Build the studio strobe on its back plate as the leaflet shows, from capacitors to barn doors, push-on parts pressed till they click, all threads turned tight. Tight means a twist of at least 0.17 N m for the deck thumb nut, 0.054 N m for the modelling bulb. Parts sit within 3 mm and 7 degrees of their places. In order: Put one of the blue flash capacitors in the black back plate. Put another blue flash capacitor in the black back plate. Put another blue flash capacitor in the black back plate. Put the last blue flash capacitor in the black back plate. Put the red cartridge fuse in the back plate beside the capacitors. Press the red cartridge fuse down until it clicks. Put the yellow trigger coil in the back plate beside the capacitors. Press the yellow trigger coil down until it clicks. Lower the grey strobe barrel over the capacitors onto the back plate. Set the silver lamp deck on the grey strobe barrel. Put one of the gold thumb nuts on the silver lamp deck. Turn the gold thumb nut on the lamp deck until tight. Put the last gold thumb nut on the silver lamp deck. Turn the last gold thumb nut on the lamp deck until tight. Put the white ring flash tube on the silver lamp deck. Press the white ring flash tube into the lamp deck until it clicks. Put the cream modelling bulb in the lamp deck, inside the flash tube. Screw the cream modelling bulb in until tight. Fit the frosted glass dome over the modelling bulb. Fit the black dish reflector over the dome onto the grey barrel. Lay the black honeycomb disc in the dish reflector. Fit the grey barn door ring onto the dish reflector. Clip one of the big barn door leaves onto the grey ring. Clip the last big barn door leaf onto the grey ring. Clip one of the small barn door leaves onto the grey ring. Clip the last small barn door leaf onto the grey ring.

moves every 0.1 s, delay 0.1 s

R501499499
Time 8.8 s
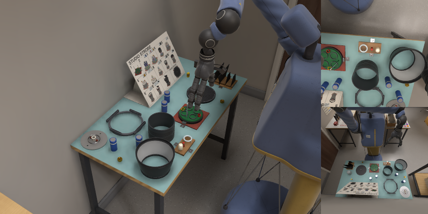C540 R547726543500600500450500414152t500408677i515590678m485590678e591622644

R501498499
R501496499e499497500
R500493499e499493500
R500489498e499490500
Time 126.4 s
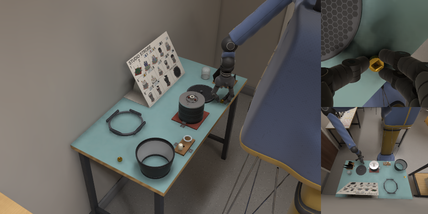C540 R591818646499600500600501505014t500481677i515516678m485518679e667654663

R496487497
R489475493e498492501
R478466488e491489503
R469463484500500499500t500509497i500495498m500491497
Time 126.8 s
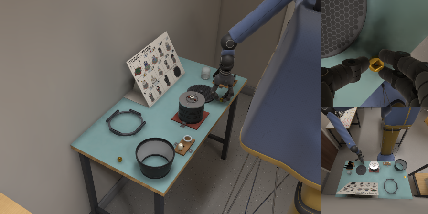C540 R589813645499600500600501505014t500481677i515516678m485518679e668651663

R464461481t500510497i500494498m500490497
R462460480t500510496
R461459480499500499500m500490496
R462460480e469490505
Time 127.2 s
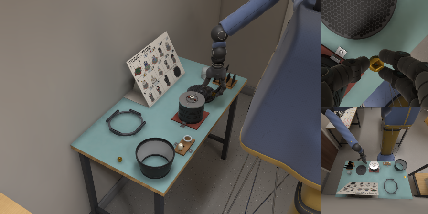C540 R576798638499600501600501505013t500481677i515516678m485518679e660648665

R462460480m500489496e468487505
R462462480e466488504
R466475481
R472491485
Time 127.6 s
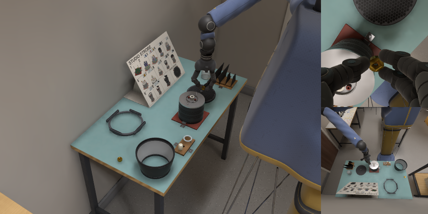C540 R557779629500600500600500505013t500481676i515516678m485518679e645642667

R484505491t500508497i500495498m500491497
R496512497t500506498i500496498m500492497
R501508498
R501501498
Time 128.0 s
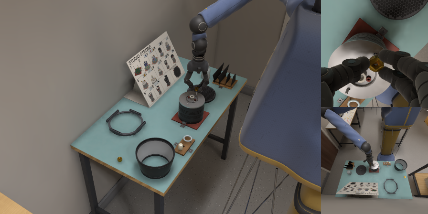C540 R549780625501600500600499505013t500481676i515516678m485518679e636644667

hold
hold
R500498500499500500500
R500498501
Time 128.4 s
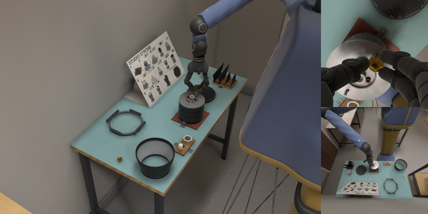C540 R549781625500600500600500505013t500481677i515515677m485517679e635644667

R501499501499500500500
hold
hold
R500498498
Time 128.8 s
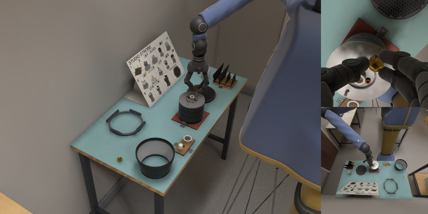C540 R550781626500600498600500505013t500481677i515515677m485517679e636644667

hold
R500500498
R500503498
R500504499
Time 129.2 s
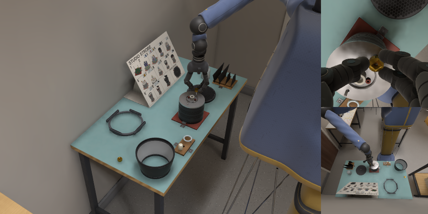C540 R549781625500600498600500505013t500481677i515515677m485517679e636644667

R501503499
R501503498
R501504498
R500503499
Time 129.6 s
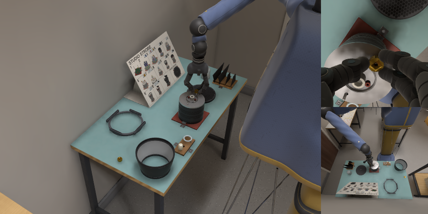C540 R549784625501600498600500505013t500481677i515515677m485517679e636646667

R500502499
R500501498
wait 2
Rt500504499i500498500m500496499
Rt500501500i500499500m500499500
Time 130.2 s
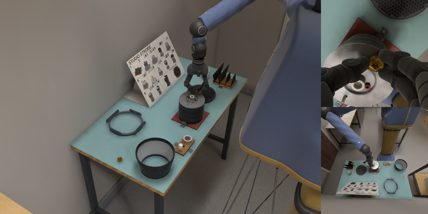C540 R549785625500600498600500505015t500480677i515516678m485518679e635646667

Rt500498500i500502500m500502500
Rt500497500i500503500m500503500
Rt500496500i500504500m500504500
Rt500496500i500506500m500505500
Ri500505500
Rm500502499
hold
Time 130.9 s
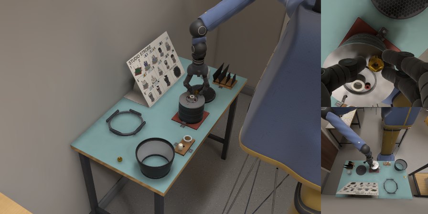C540 R549785625501600498600500505025t500475677i515521678m485523679e635647667

hold
R500497499
R500495499
R501492498501500500500
R502490498502500500500
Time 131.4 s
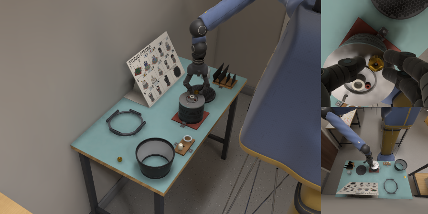C540 R549785626500600498600500505026t500475677i515523678m485524678e635646667

R501491497502489501500e500493500
R501495497501469500500
R500498498500457500500
R500499499500453500500
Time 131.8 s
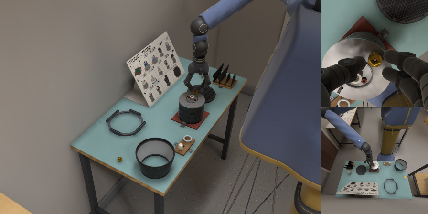C540 R550782625500600500596500527026t500475677i515523678m485524678e635644667

R501499499500453500500e498496500
R501499499500453500500
R500499498500454500500e499494501
R501499498500454500500
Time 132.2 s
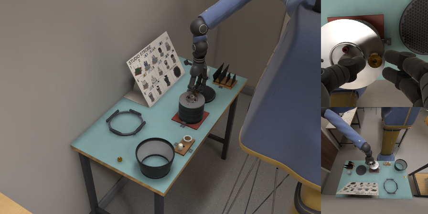C540 R550782625500600500554500584026t500475677i515523678m485524678e634642667

R500499498500453500500
R501499498500460500500e500495501
R500498499500479500500
R500498499500494500500
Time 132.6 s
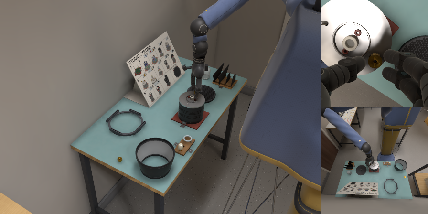C540 R550782625500600500489500599026t500475677i515523678m485524678e633639667

hold
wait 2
Rt500503499i500499500m500498500
Rt500506499i500496500m500496500
hold
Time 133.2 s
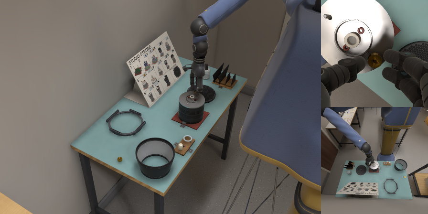C540 R550782625500600500484500599026t500475677i515523678m485524678e632639667

Rt500504500i500496500m500496500
Rt500504500i500496500m500495500
Ri500496500
Rt500504500i500496500m500495500
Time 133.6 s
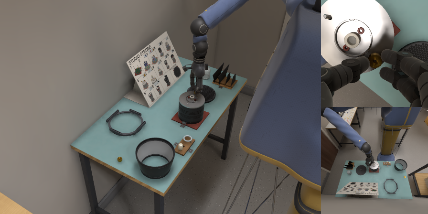C540 R550782625500600500484500599016t500481676i515519678m485519678e632639667

Rt500504500i500496500m500495500
Ri500496500m500495500
Rt500504500i500496500m500495500
Rt500504500i500496500m500495500
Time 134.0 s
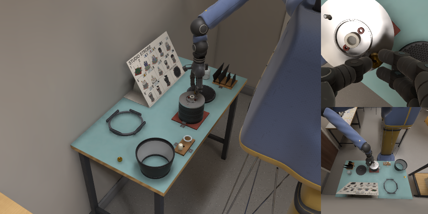C540 R550782625500600500484500599007t500485676i515515678m485514678e632639667

Ri500496500m500495500
Rt500504501i500496501m500500499
R500500498t500501500i500499500m500498499
R500503498500502500500t500503499i500498499m500496498
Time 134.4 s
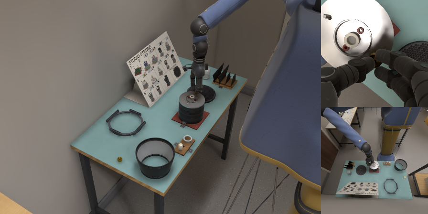C540 R550782625500600500484500599000t500490677i515510679m485511679e632639667

R500504499500517500500t500506496i500495497m500492497
R500503499500535500500t500510495i500491496m500488496
R500503499500544500500e505508500
R500503499501546500500
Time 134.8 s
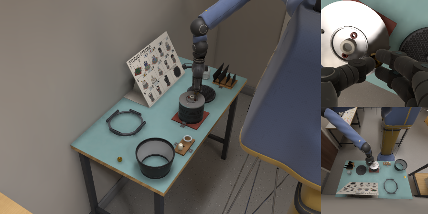C540 R550782625500600500519500598000t500490676i515511678m485511679e633641667

R500503499501546500500
R500503499500546500500e505507500
R500503499500547500500
R500503499500547500500
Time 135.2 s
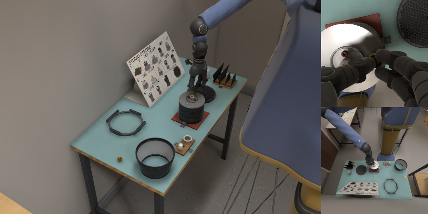C540 R550782625500600500578500563000t500490676i515511678m485511679e634643667

R500503499501547500500e504507500
R500503499501547500500
R500503498500547500500
R500503499500547500500e505506500
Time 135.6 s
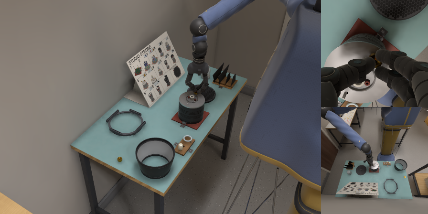C540 R550782625500600500600500496000t500490676i515511678m485511679e635645667

R500503498501546500500
R500503498501547500500
R500503498500547500500e505506500
R500503498500546500500
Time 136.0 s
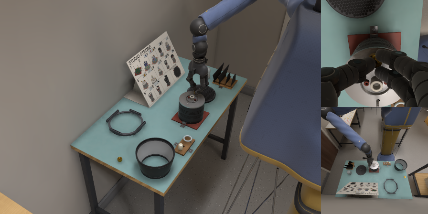C540 R550782625500600500579500438000t500490676i515511678m485511679e637648667

R500502498500546500500
R500503498500546500500e503506499
R500503498500547500500
R499503498500547500500
